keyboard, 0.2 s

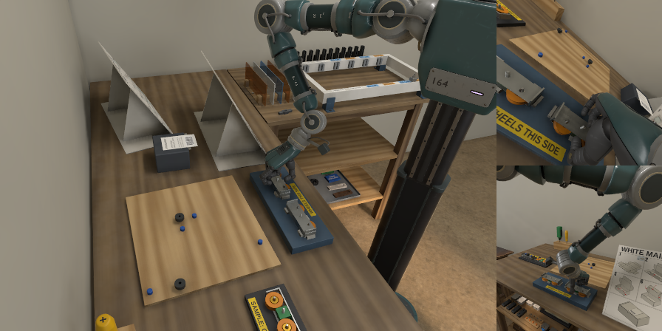R 121 718 861, 0 100 0, -94 1 -35, 27, tips 15 18 107, 16 75 108, 6 44 66, -10 42 58, -22 41 51. Base. Camera 754, 3 60 80, 100 -4 0

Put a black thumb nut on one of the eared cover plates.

> thumb 1 1 -1 index 1 0 -1 middle 0 0 3 ring 0 -2 4 little 1 -2 4
